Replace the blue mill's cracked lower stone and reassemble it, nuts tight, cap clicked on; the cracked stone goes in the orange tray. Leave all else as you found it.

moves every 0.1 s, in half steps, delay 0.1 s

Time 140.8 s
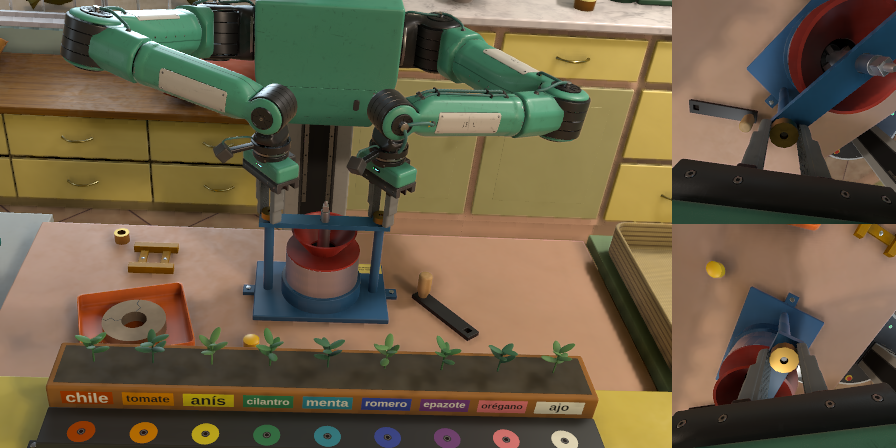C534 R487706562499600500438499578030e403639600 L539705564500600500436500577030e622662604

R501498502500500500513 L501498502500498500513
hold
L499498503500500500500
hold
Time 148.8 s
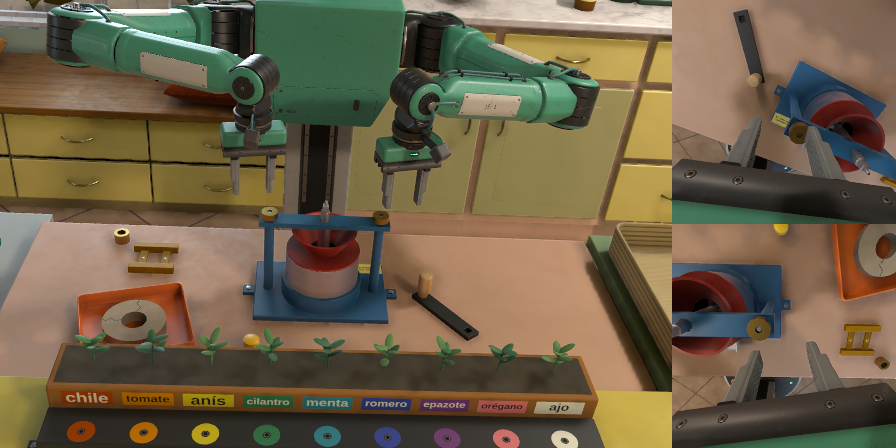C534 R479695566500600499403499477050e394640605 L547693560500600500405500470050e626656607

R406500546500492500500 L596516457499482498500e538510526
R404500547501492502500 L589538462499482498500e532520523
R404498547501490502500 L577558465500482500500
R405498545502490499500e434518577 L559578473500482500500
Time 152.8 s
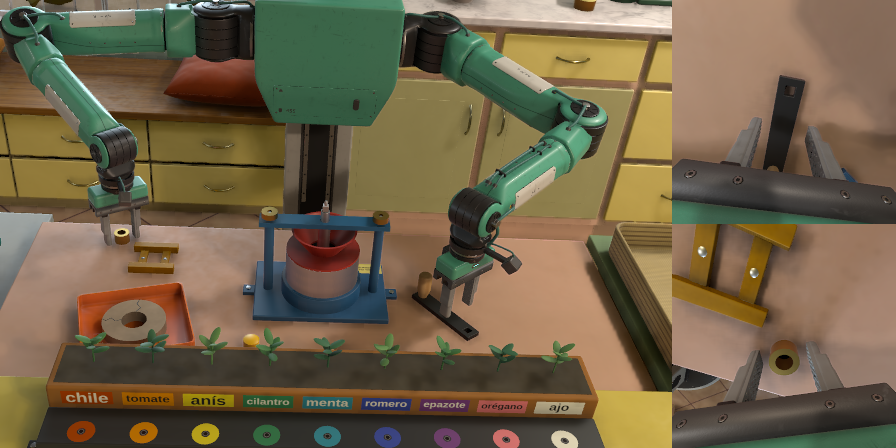C534 R408750599500600500417500445050e349666666 L578740546500600500423500436050e638677617

R501498502500502500460
R501498502500500500460
R501498502500500500490
R501494502500500500490
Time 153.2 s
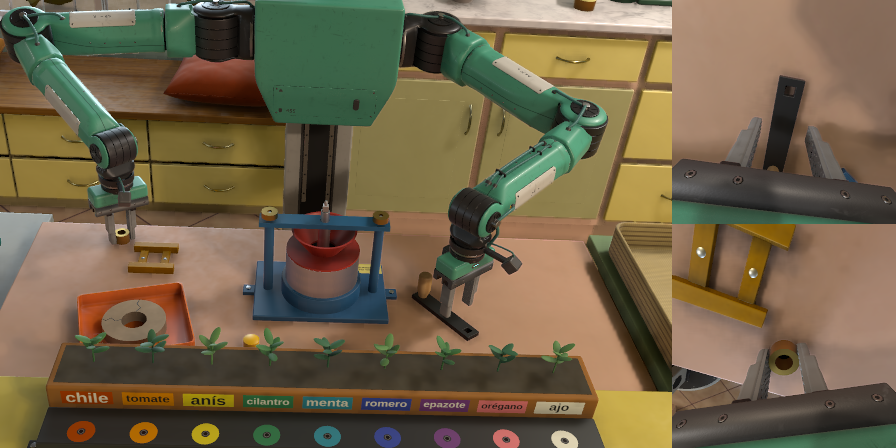C534 R408751599500600500416500445030e349666666 L578740546500600500423500436050e638677617

R501478502500498500490
R501456502500496500500
R501430502500490500500
R501408502500484500500
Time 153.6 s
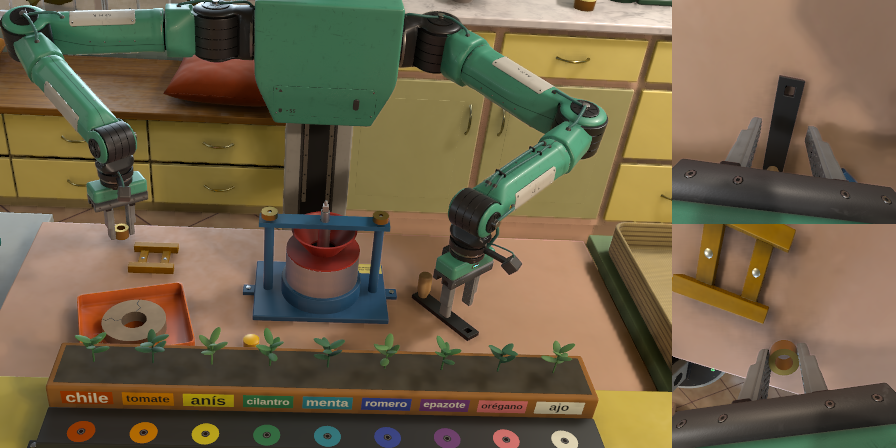C534 R408746599500600500417500444030e348666667 L578740546500600500423500436050e638677617

R501396504500480500500
R503394503500480500500
R503394501501480502500
R504394501501482502500
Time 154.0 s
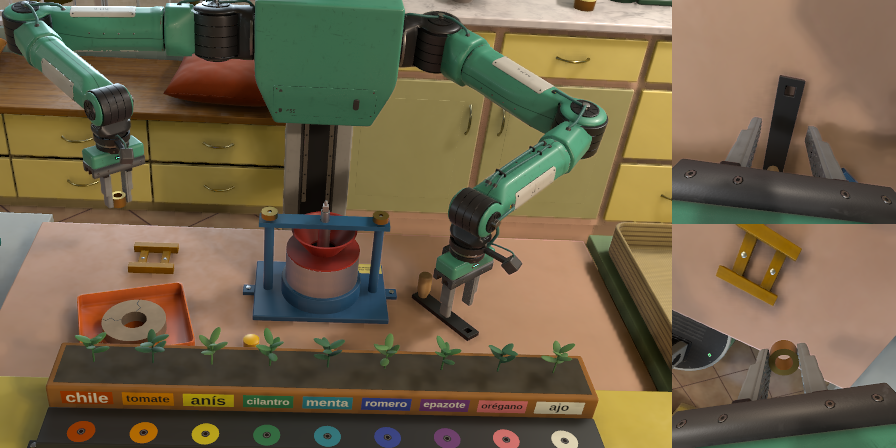C534 R408728599501600499424500435030e348664671 L578740546500600500423500436050e638677617

R514396498500482500500
R525400494500480500500e509472463
R544410486502480499500e515458441
R563420480500480500500e522456424
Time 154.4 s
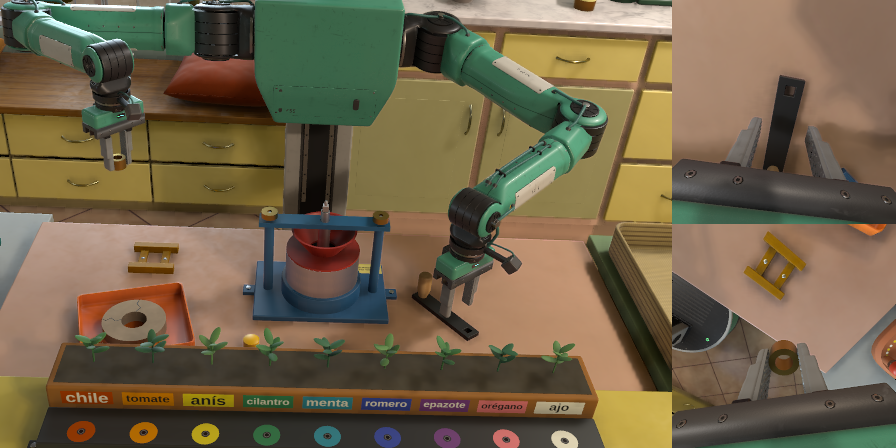C534 R410705598500600499435500424030e348660668 L578740546500600500423500436050e638677617

R580442475500480500500e531458411
R592462471500482500500e536456407
R599480469500482500500e545458402
R601490468500480500500e550462405
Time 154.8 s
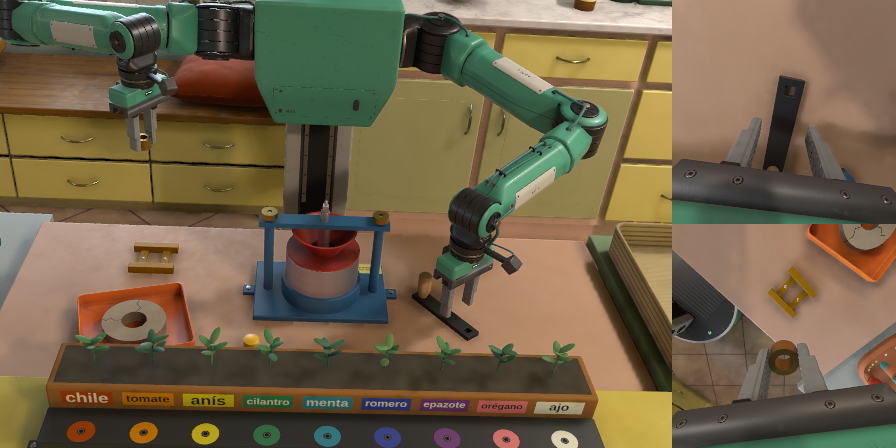C534 R424690593500600500447500415030e354651650 L578740546500600500423500436050e638677617

R601496468499480498500
R601498468499480498500
R599498469499480498500
R601498468499480498500e573476418
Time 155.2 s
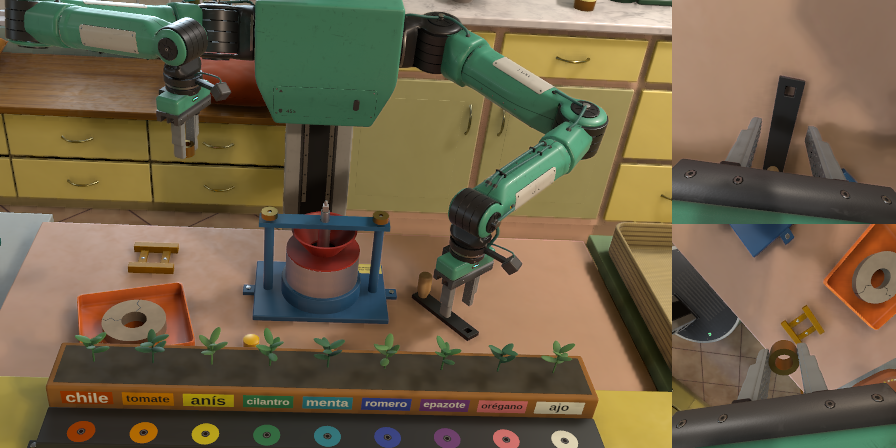C534 R449688585500600500461500408030e367643630 L578741546500600500423500436050e638677617

R601498468498482501500
R601496468498482501500
R599498469499480498500
R597498467499480498500 L501498502
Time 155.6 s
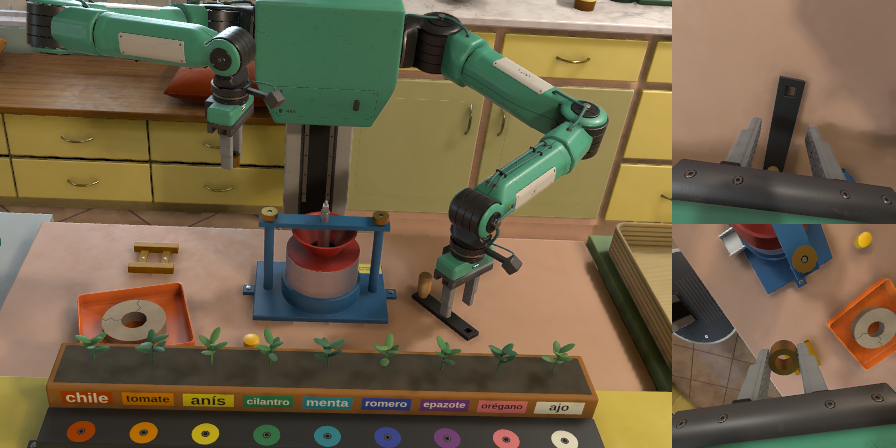C534 R471688578499600500475500403030e384639613 L578741546500600500423500436050e638677617

R597498467499480498500e593492441
R599498469499480498500e595488449
R599498469498480501500e596496453
R595500470498482501500e596504457
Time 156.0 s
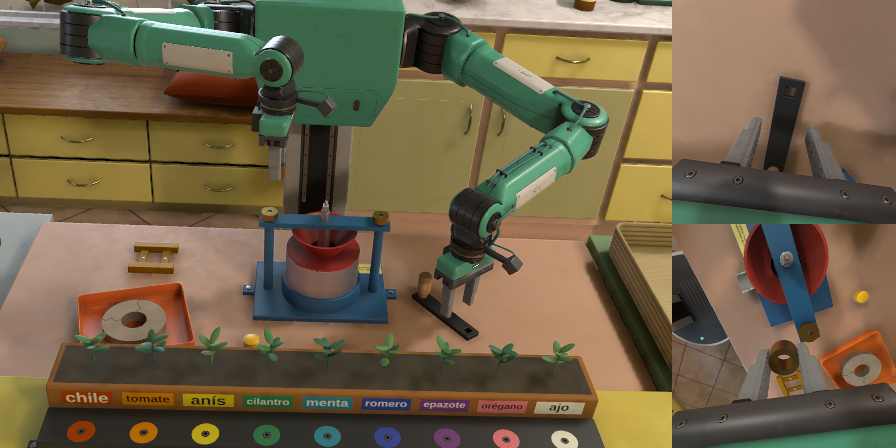C534 R490688572500600501488501401030e404636600 L578740546500600500423500436050e638677617

R586506473499484498500e586506467
R569516478499486498500
R538522488497490499500
R511524496
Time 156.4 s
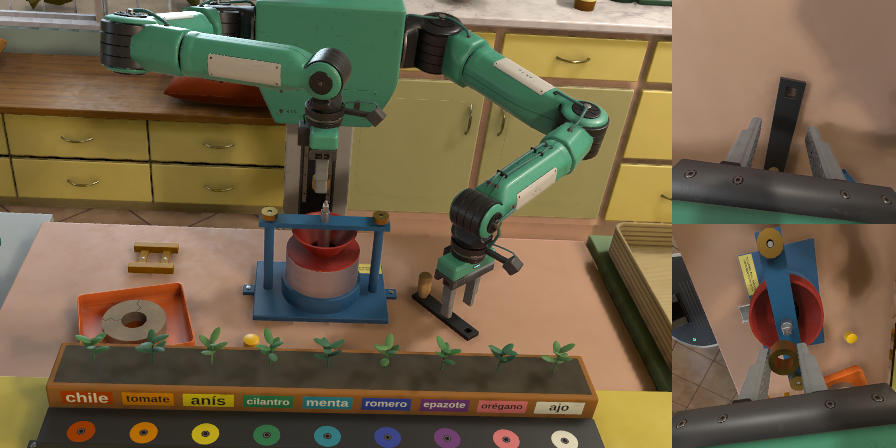C534 R510690565500600501502501400030e422637593 L578741546500600500423500436050e638677617

R498516501
R496504501500500500500
hold
R499498503
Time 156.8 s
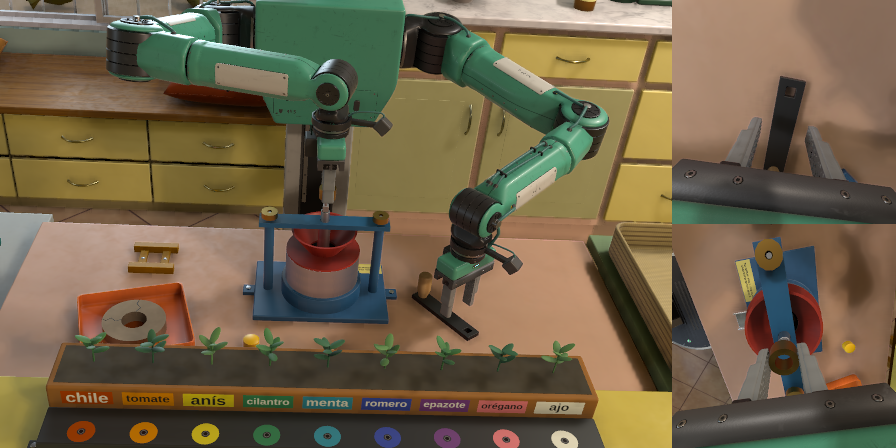C534 R514694564500600500505500400030e424639592 L578741546500600500423500436050e638677617

hold
hold
R495498504
hold
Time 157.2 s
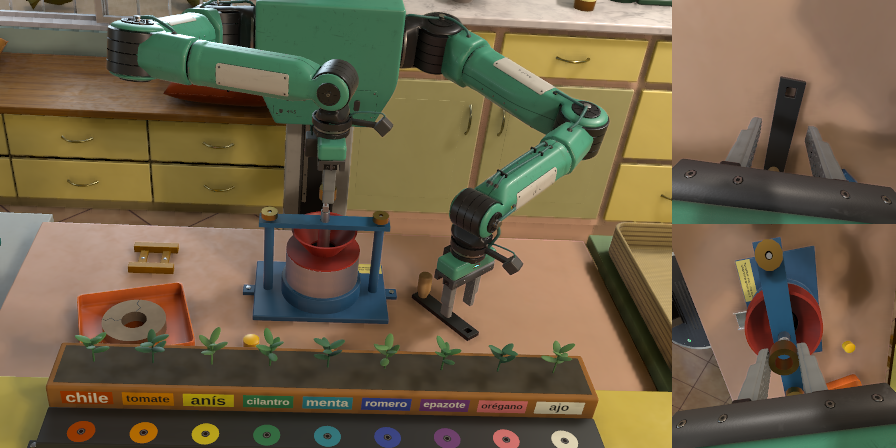C534 R514694564500600500505500400030e424639592 L578741546500600500423500436050e638677617

hold
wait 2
R498500501
R498504501
R498508501
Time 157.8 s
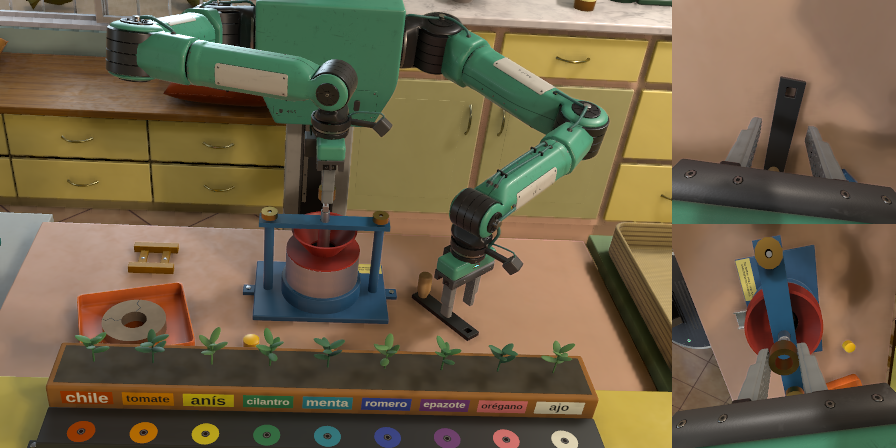C534 R513694564500600500505500400030e423639592 L578741546500600500423500436050e638677617

R497508503
R497508503
R498508501
R498510501
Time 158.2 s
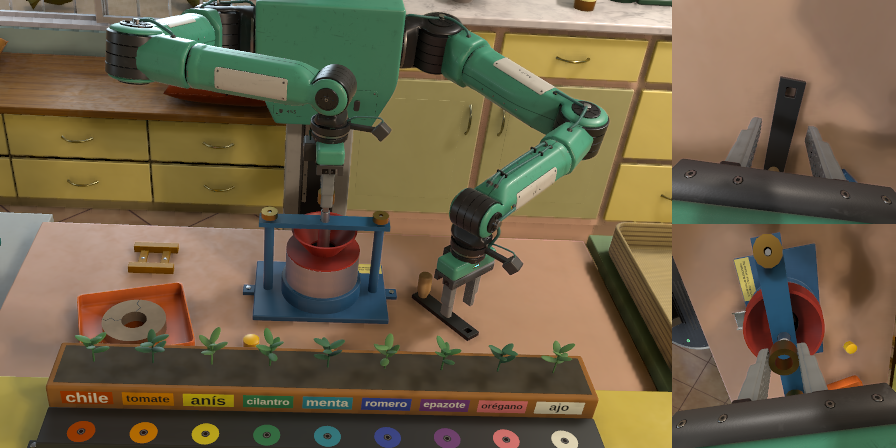C534 R513697564500600500505500400030e423640592 L578741546500600500423500436050e638677617

R499510503
R499508503
R499508503
R499508503
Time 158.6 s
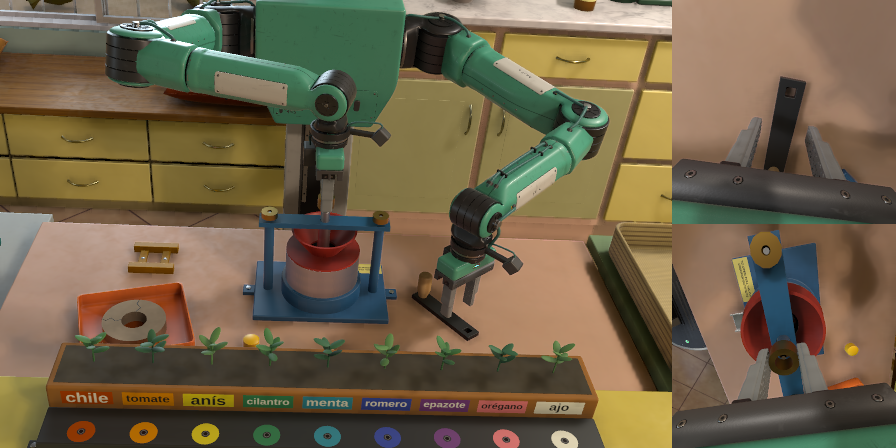C534 R513699564500600500505500400030e423642592 L578741546500600500423500436050e638677617

R499508503
R499508503
R499510503
R499510503
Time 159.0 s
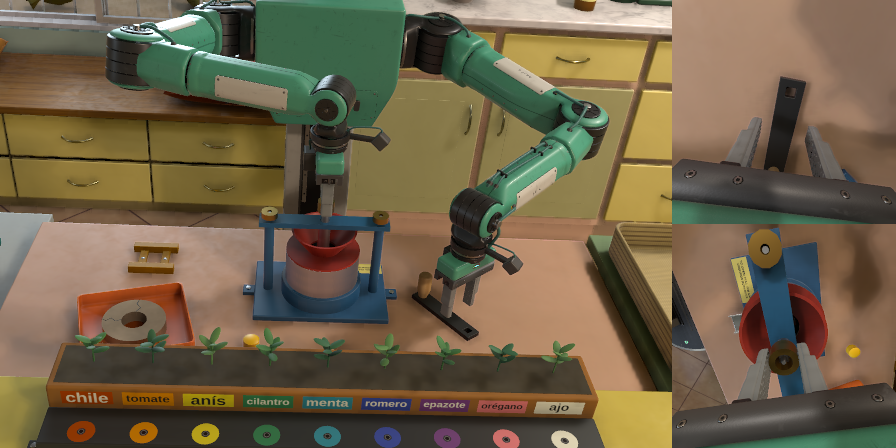C534 R513701564500600500505500400030e423643591 L578741546500600500423500436050e638677617

R497510503
R497508503
R498508501
R498508501
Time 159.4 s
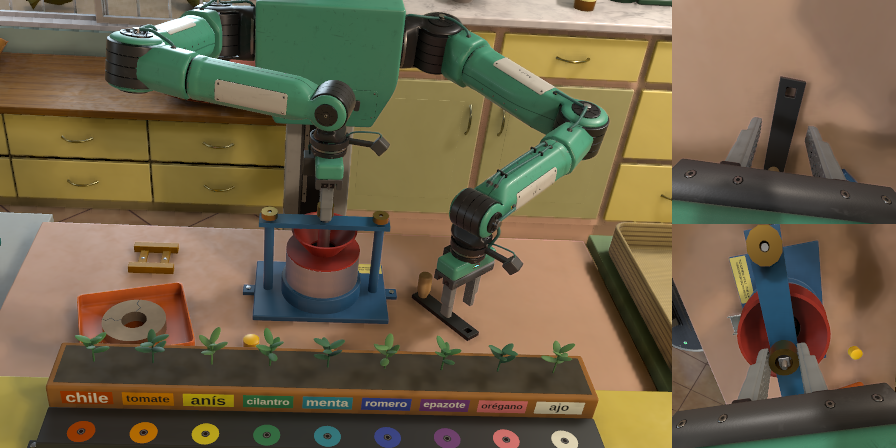C534 R513704564500600500505500400030e423644591 L578741546500600500423500436050e638677617

R499510503
R499508503
R499506503
hold
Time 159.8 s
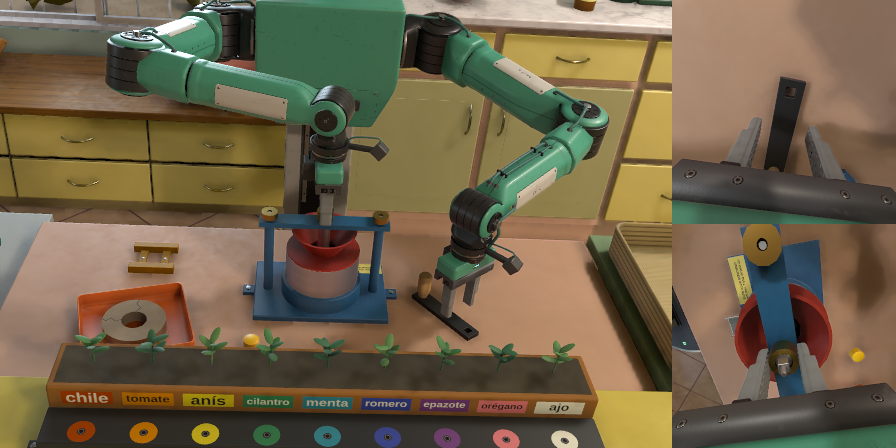C534 R513706564500600500505500400030e423645591 L578741546500600500423500436050e638677617

hold
R499498503502500499520 L499508503
L499520503499502498500
R498498501500500500500 L499528503
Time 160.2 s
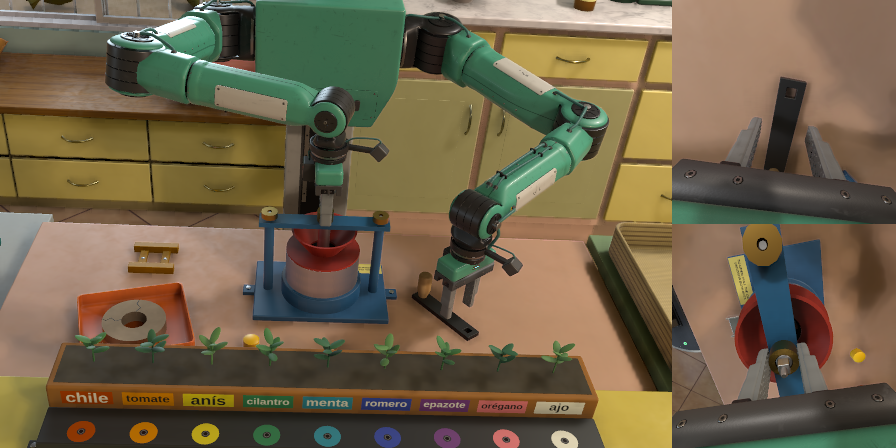C534 R513707564500600500505500400030e423646591 L578741546500600500423500436050e638677617

L498528501
L498526501
L499520503
L497510503
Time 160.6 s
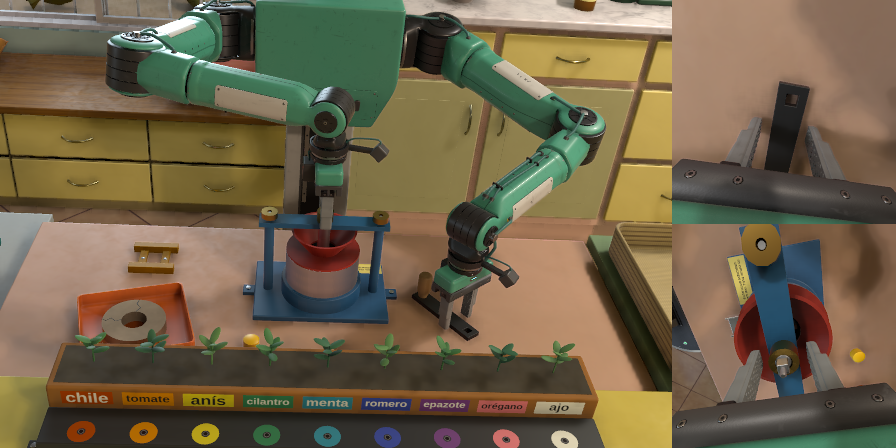C534 R513707564500600500505500400050e423646591 L578748546501600500422501437050e637680617

hold
L499500503
L499500503500500500460
L498498501500500500460
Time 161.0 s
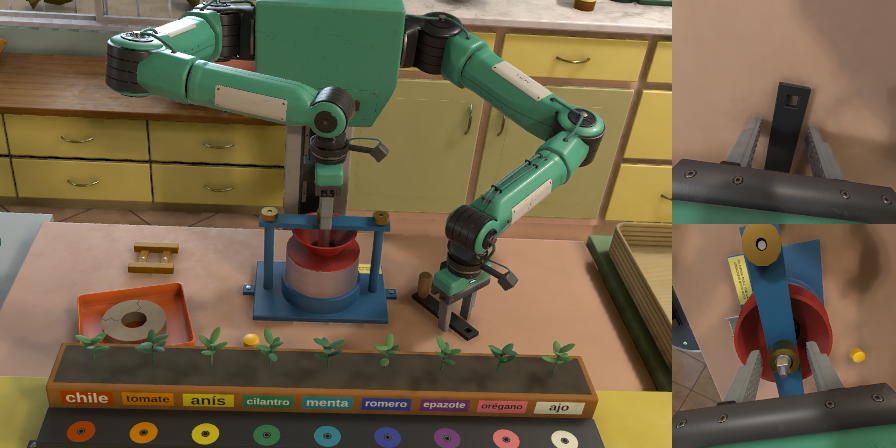C534 R513707564500600500505500400050e423646591 L578750546501600500422500437050e637681617

L499498503500500500460
L499498503500500500490
R499496503 L499494503500500500490
R499480503 L499478503500498500490
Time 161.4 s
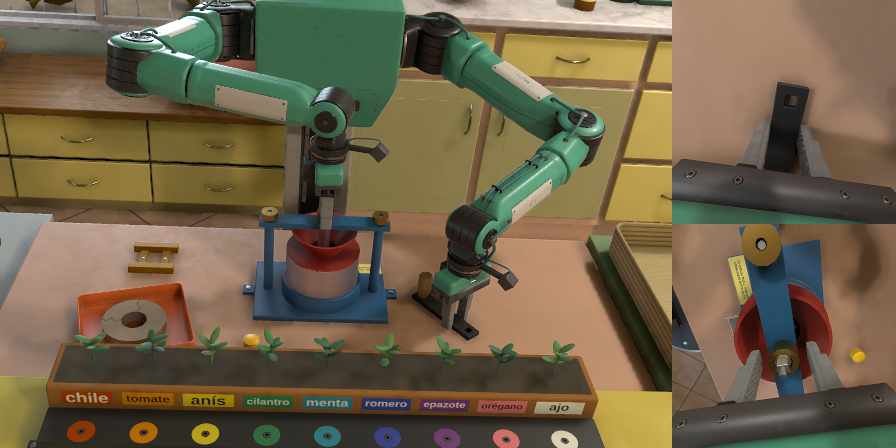C534 R513707564500600500505500400050e423646591 L578750546500600500422500437031e637681617

R497460503500498500500 L498456501500494500500
R493436498500494500500 L498426501500488500500
R486424490500490500500 L501404502500482500500e503462497
R473436469500486500500 L499394503500480500500e503454497
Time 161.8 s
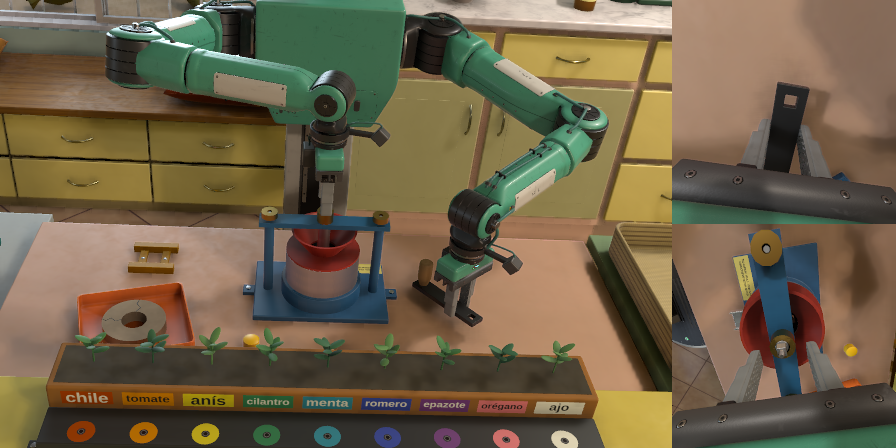C534 R513699563500600500507500400050e423642592 L578741546500600500426500433031e638678617

R456460447500484500500 L498392501500478500500e498452492
R444482429500482500500 L497392499502478499500
R437494421500482500500 L494392502502478499500
R437502421498482501500 L485394505500478500500
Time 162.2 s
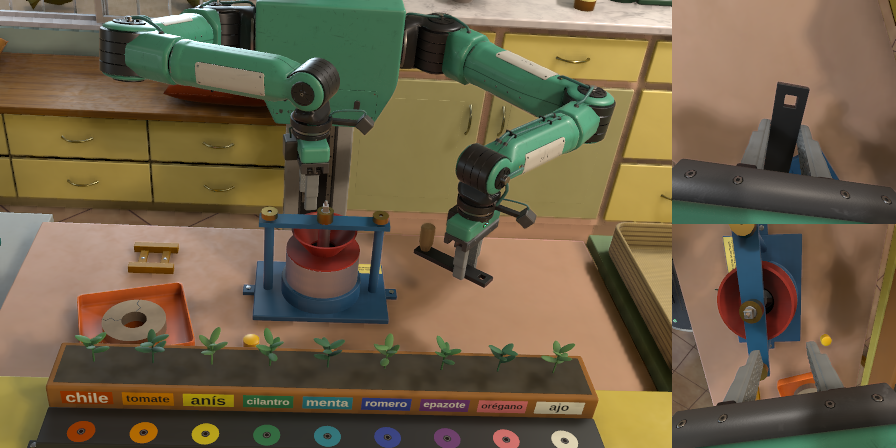C534 R503689550500600501521501402050e420640593 L578716546501600500439500421031e639668617

R437508421498480501500 L475396508500478500500
R441524424498480501500 L456406512501478502500e473458479
R444540429500480500500 L434420517501478502500e462460472
R452562440500480500500 L417440522500478500500e454470468
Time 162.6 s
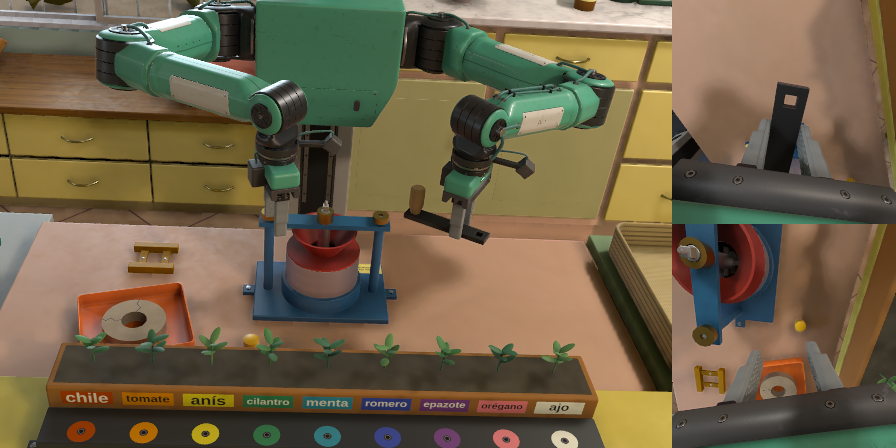C534 R491693532500600501535501406050e418644592 L571695548500600500453500412031e636659614

R462578453498480501500 L407458523500478500500e447478464
R476592472498480501500 L401478525500478500500e442486464
R487596485497482499500 L397488526501478502500e438492463
R494600495498482501500 L398496528501478502500e434494464
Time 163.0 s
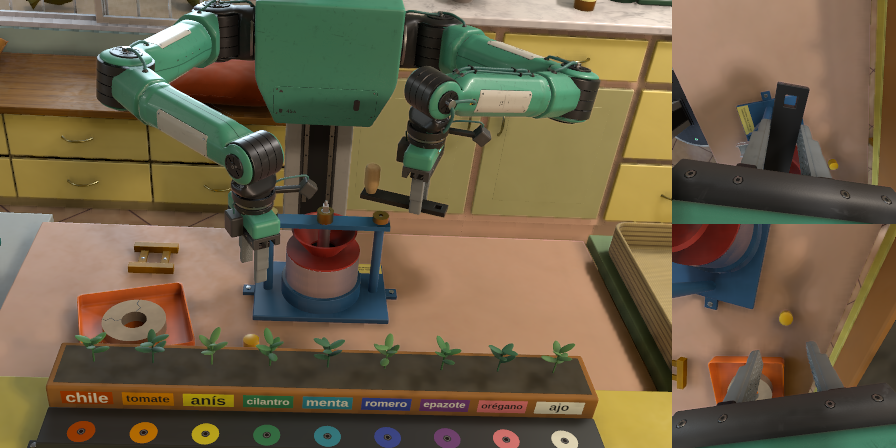C534 R484711523500600501549501413050e419653591 L550688552501600500469500405031e625653607

R498600501498480501500 L398496528501478502500
R501596502500480500500 L398498528500478500500
R501588502500484500500 L397496526500478500500
R501568502500488500500 L397496526501480502500
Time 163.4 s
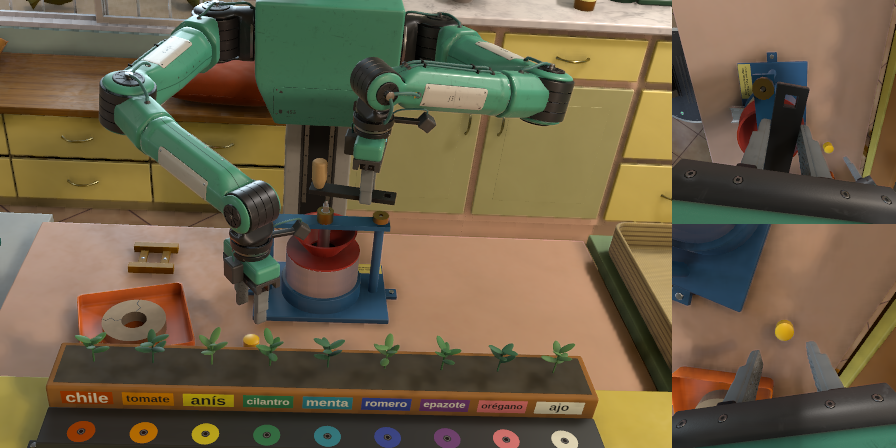C534 R483733522500600501561501421050e419664590 L528688557501600500486500401031e611651600

R499546503498492501500e510520497 L402498527501480502500e426494477
R499520503 L414506525499480503500e431494482
R501504504 L429514520499484503500e443502486
L458522513501490502500
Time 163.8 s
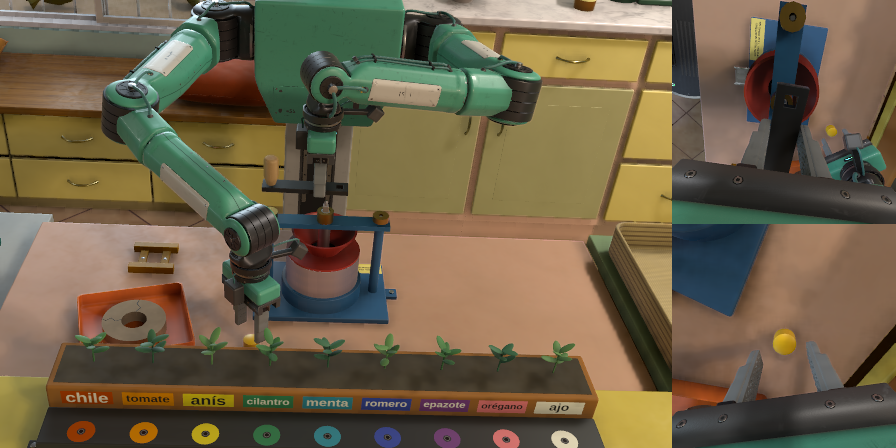C534 R483742522500600500565500424050e420669590 L509688561501600500499500400031e595650595

L485524505501494502500
L501514502
L503502503
hold
